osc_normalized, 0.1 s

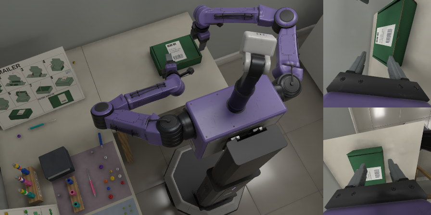R 509 -90 964, 1 1 -100, -100 -2 -1, 61. L 472 79 941, 85 -24 -47, -47 5 -88, 61. Base. Camera -304 433 2321, 37 -15 -91, -37 -93 0

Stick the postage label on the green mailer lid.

[-0.013, -0.120, 0.080, 0.000, 0.000, 0.000, -0.54, 0.071, 0.123, 0.058, -0.005, 0.091, 0.005, -0.53, 0.000, 0.000, 0.000]
